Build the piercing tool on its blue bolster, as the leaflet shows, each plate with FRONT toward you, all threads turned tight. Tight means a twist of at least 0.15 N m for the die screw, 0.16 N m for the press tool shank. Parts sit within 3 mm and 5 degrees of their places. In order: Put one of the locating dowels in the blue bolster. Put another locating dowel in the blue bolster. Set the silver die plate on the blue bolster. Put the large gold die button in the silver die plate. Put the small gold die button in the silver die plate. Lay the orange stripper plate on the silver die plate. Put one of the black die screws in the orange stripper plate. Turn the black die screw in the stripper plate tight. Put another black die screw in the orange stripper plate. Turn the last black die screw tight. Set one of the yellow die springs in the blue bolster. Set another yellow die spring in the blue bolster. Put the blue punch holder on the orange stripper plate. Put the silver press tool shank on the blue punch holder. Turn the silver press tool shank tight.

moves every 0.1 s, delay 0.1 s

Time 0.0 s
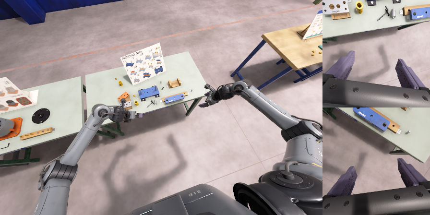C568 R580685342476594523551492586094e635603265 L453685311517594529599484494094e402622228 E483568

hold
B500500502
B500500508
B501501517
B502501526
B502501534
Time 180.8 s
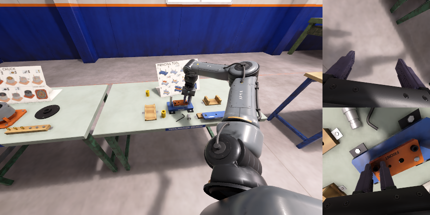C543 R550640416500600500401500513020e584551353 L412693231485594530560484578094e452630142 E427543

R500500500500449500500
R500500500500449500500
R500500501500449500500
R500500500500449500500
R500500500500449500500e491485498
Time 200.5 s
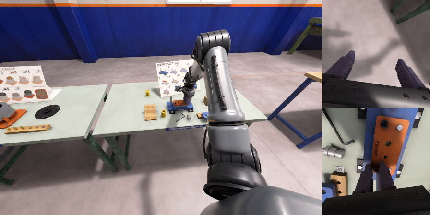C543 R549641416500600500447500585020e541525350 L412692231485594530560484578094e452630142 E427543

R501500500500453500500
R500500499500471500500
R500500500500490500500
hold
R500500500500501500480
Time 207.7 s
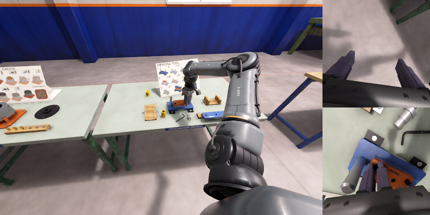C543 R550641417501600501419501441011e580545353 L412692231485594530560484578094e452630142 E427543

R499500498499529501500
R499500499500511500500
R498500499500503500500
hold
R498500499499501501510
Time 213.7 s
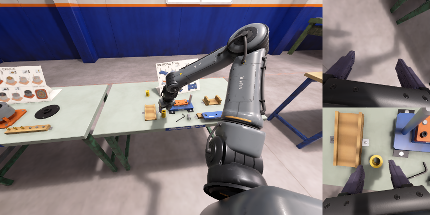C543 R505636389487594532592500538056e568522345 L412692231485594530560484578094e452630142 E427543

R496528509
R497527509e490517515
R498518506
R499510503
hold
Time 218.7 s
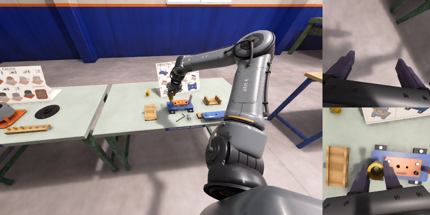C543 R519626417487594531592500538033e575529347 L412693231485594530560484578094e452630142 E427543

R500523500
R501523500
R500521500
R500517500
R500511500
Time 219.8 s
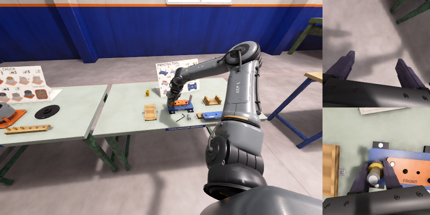C543 R519640417487594532592500538033e574535351 L412693231485594530560484578094e452630142 E427543

hold
R499499500
R499487500
R500475500
R500480500
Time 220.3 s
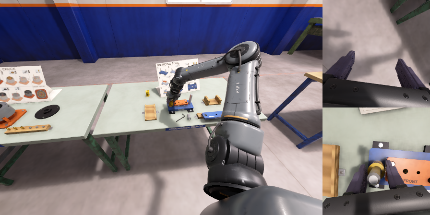C543 R518639417487594532592500538043e574534350 L412693231485594530560484578094e452630142 E427543

hold
R500500499
hold
R500499500
L500502500
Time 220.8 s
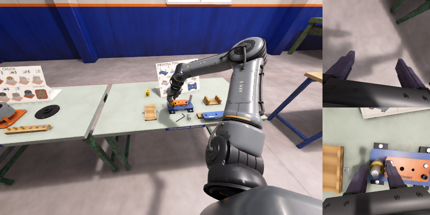C543 R519634417487594532592500538043e575532348 L412693231485594530560484578094e452630142 E427543

Re499502499 L500505500e500505500
R500500500e500504497 L500508500e500509500
Re500506496 L500510500e500512500
R500498501e501507495 L500513500e500514500
Re501509494 L500516500e500516500
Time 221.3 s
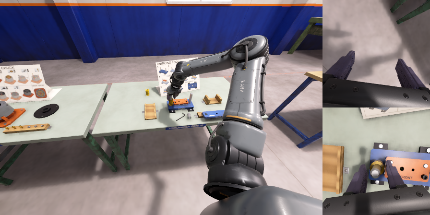C543 R518630417487594532592500538043e575530347 L412693231485594530560484578094e452630142 E427543

Re500510494 L500518500e500518500
Re500510493 L500519500e500519500
Re500511493 L500519500e500520500
Re500512493 L500520500e500520500
Re500512493 L500520500e500520500
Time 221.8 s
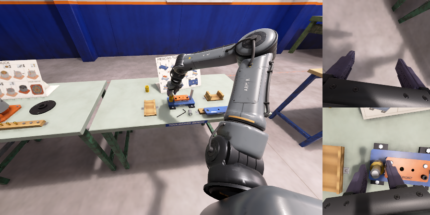C543 R519619417487594532592500538043e575525343 L412693231485594530560484578094e452631142 E427543

Re499512494 L500519500e500519500
Re499511494 L500517500e500518500
R500501499e499510495 L500515500e500516500
Re499508496 L500513500e500513500
Re499507497 L500511500e500510500
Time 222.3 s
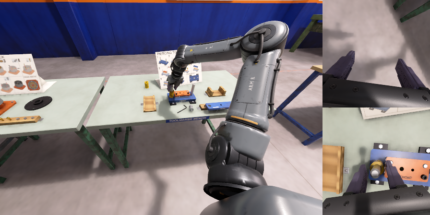C543 R519609417487594532592500538043e575521340 L412692231485594530560484578094e452630142 E427543

R500501501 L500508500e500508500
L500505500
hold
hold
hold
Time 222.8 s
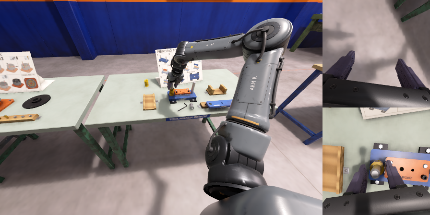C543 R519606417487594532592500538043e575519339 L412693231485594530560484578094e452630142 E427543

R500478500500500500513
R497457502e499492492
R486456510503500501500e492495498
R474467519505500502500
R464481526507500503500
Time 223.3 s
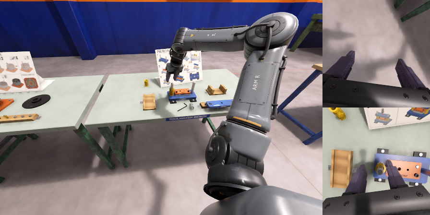C543 R512589421485592535592500538056e571516338 L412693231485594530560484578094e452630142 E427543

R458493530509500503500
R456499531510500504500
R456499532510500504500
R456499532510500504500
R456499532510500504500
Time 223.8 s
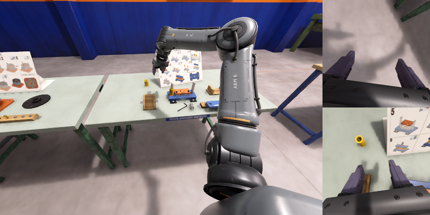C543 R488586438480584550592500538056e553521346 L412693231485594530560484578094e452630142 E427543

R456502532510500504500
R459508530509500504500
R470523523507500503500
R482539514505500502500
R492547506
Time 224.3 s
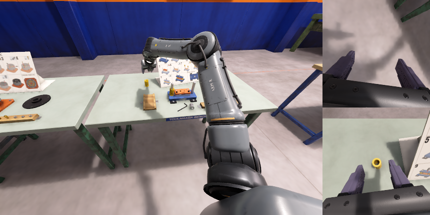C543 R470596451475575561593499538056e536530352 L412692231485594530560484578094e452630142 E427543

R498546502501500501500
R500530500
R500513500
hold
hold
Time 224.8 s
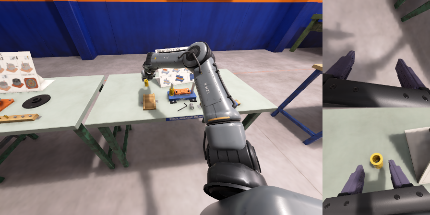C543 R469609452475574562593500538056e535536355 L412692231485594530560484578094e452630142 E427543

hold
hold
R497512509
R494523518
R494522518
R495515512
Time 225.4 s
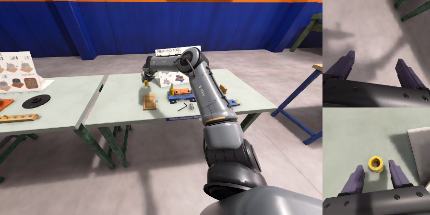C543 R468616457475575562593500538056e531541356 L412693231485594530560484578094e452630142 E427543

R498508506
hold
hold
R500500500500500500460
R499500500500500500460
R499500500500500500460
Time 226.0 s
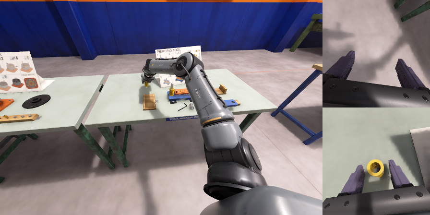C543 R467618459475575562593500538056e528545357 L412693231485594530560484578094e452630142 E427543

hold
R501500500500500500460
R500500500500500500490
R500500500500500500490
R500500500500500500490
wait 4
R505485499500501500500
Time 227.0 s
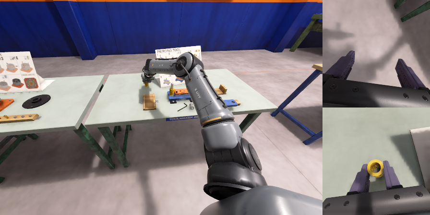C543 R467618459475575562593500538033e528545357 L412693231485594530560484578094e452630142 E427543

R511470496500502500500
R519463492500504500500
R528463489500506500500
R533463487499507500500
R534464486499507499500
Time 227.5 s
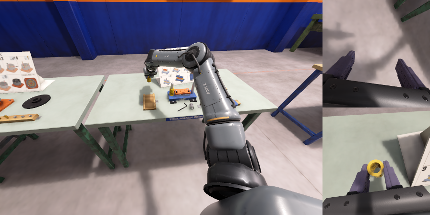C543 R475604456478574563595500532033e537535355 L412692231485594530560484578094e452630142 E427543

R533464486499507499500
R534465486499507500500
R539472485499507500500
R543480483500508499500
R546489481500508499500
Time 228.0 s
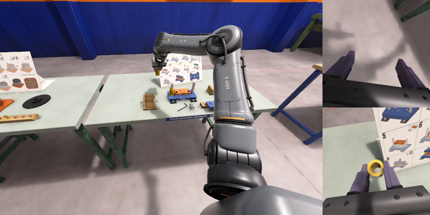C543 R497584447488575565598500518033e558522346 L412692231485594530560484578094e452630142 E427543

R547496480499507500500e536490483
R548499480500507500500
R548499480500507499500
R548500480500507499500
R548500480500507500500e538504483
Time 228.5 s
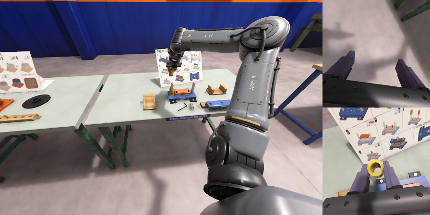C543 R520582437496575566600500506033e574518339 L412692231485594530560484578094e452630142 E427543

R548500480500507500500e542513486
R547499480500507500500e542520487
R547499480500507500500e540521485
R545501481501507500500e535522485
R535505485501505499500e526517487
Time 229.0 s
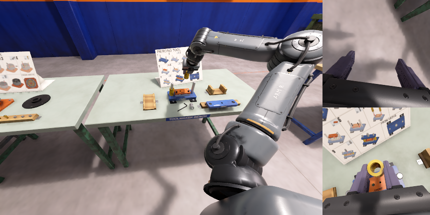C543 R547582426504575566600500493033e597526330 L412693231485594530560484578094e452630142 E427543

R523509490500503499500
R512507496500502500500
R505502499
hold
hold
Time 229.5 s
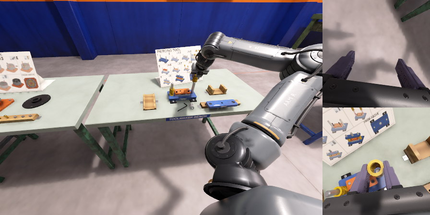C543 R559585422509574567599500487033e605531325 L412692231485594530560484578094e452630142 E427543

hold
R500502501499500500500
R500505501
R500505500
R500504500
R500504500
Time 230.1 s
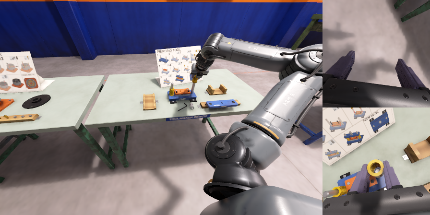C543 R559587422509575566599500487033e605531325 L412692231485594530560484578094e452630142 E427543

R500504500
hold
hold
R500500500
hold
R500502500
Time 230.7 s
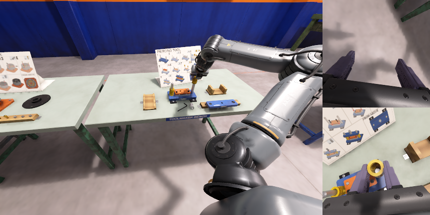C543 R559589422509575566599500487033e605532326 L412693231485594530560484578094e452630142 E427543

R500510500
R500519500
R500524500
R500525500
R500524500
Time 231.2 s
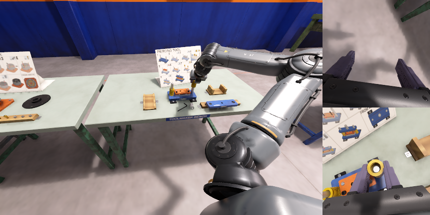C543 R559598422509575566599500487033e606534327 L412693231485594530560484578094e452630142 E427543

R500523500
R500523500
R500522500
R500517500
R500511500
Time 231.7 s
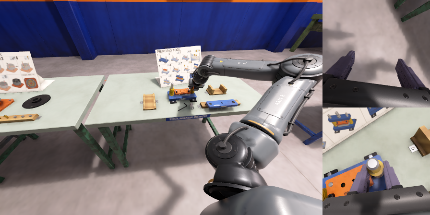C543 R559610422509575566599500487033e606538329 L412693231485594530560484578094e452630142 E427543

R500505500
hold
hold
R500504500499500500510
hold
hold
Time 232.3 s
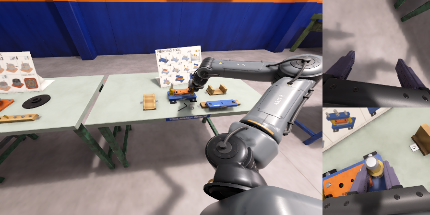C543 R558612422509574566599500487034e606538330 L412693231485594530560484578094e452630142 E427543

hold
R500499501
R500487500
R500475500
R501481500
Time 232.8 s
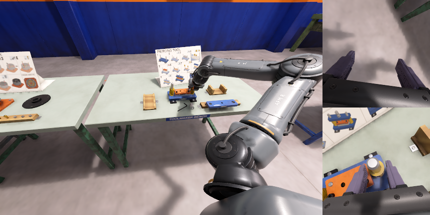C543 R558608422508575566599500487043e606538330 L412692231485594530560484578094e452630142 E427543

hold
R499499500
R499500500
hold
hold
L500499500
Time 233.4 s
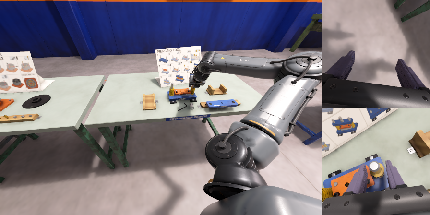C543 R559605422509575566599500487043e606536328 L412692231485594530560484578094e452630142 E427543

R500501500e501501502 L500497500e500497500
Re501499503 L500494500e500493500
Re501494503 L500491500e500490500
Re500491503 L500488500e500487500
Re500490503 L500485500e500485500
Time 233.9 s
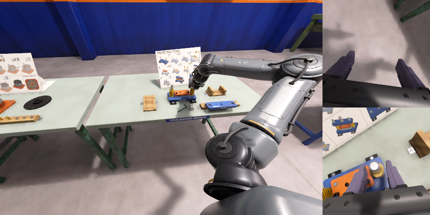C543 R559609422509575566599500487043e607538330 L412693231485594530560484578094e452630142 E427543

Re500488504 L500483500e500483500
R500501500e499487505 L500482500e500481500
Re499486505 L500481500e500480500
Re499486505 L500480500e500480500
Re499486505 L500480500e500480500
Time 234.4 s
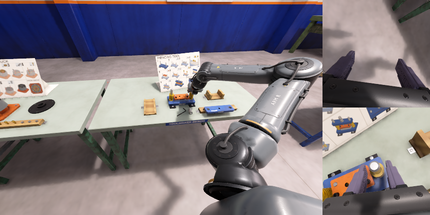C543 R559619422509575566599500487043e606542332 L412692231485594530560484578094e452631142 E427543

Re499486505 L500481500e500481500
Re498487505 L500482500e500482500
R500499500e498488505 L500483500e500483500
Re499489504 L500485500e500485500
Re499491503 L500488500e500488500
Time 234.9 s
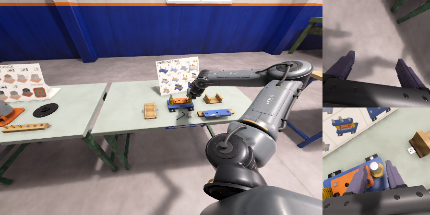C543 R559629422509575566599500487043e605545334 L412692231485594530560484578094e452631142 E427543

Re499493503 L500491500e500491500
L500494500e500494500
L500497500
hold
hold
hold
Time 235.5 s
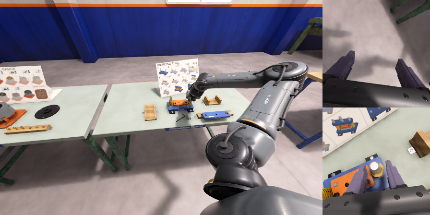C543 R558633422509575566599500487043e605545335 L412692231485594530560484578094e452630142 E427543

R500476500500500500535
R501453499500501500500
R505448497499504501500
R508455493497507503500
R513470489495511506500
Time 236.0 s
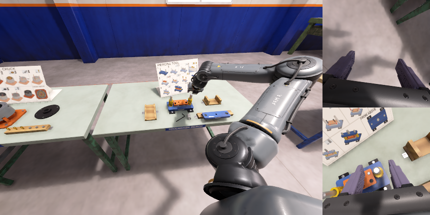C543 R560612420510576564598502482070e607538329 L412692231485594530560484578094e452630142 E427543

R517485485493514508500e506497491
R518495484493515508500e506501493
R519499484493516507500
R518501484493516507500
R518501484493516508500
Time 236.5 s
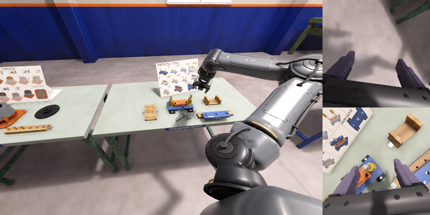C543 R569608412515585551589511456078e609537326 L412692231485594530560484578094e452630142 E427543

R518501484493516508500
R518501483494516507500e502493492
R518501483494516505500e498486491
R518501484493516505500e497488493
R518501484493517505500e496486492
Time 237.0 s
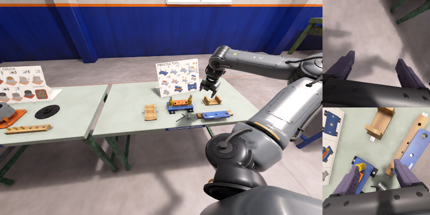C543 R579609403517592535570514430078e611534321 L412693231485594530560484578094e452630142 E427543

R519500483494517504500e495486492
R518501483494517503500e495488494
R518501484494517503500e494488495
R517500484494517503500e497493497
R517502483494517502500e501501499
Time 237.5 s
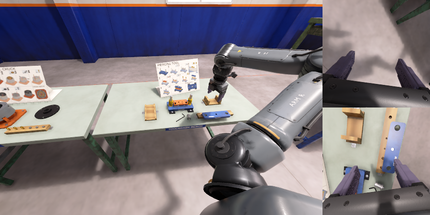C543 R590609394519597518542509410078e608527317 L412692231485594530560484578094e452630142 E427543

R518508483494517502500
R517515484494517503500e502503501
R512530489495512502500e496498505
R507545493497507501500e496502510
R503550496e501513512
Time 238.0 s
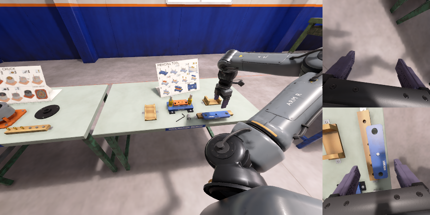C543 R598623386518598503514500401078e608529319 L412693231485594530560484578094e452630142 E427543

R500547499500501500500
R500530500
R500511500
R500503500
hold
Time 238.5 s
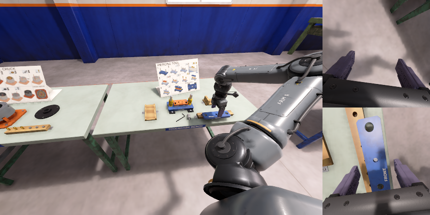C543 R598636386518598502513500401078e609534323 L412692231485594530560484578094e452630142 E427543

hold
hold
R503515501
R505529502
R504528501
R503520501
